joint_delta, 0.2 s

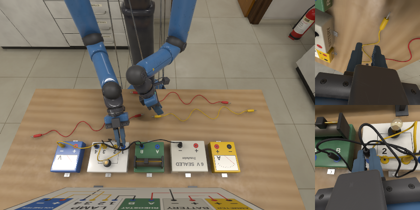R joints -25 -4 98 -16 -44 20, 554 -45 881, 78 15 -61, 18 -98 0, 11. L joints -32 0 111 -26 -114 -55, 409 118 908, 14 38 -91, -96 -18 -23, 23. Torso joints 731. Base. Camera 754 112 1577, -48 0 -88, -1 100 0

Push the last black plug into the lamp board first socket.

R501500491499509502489 B500500500
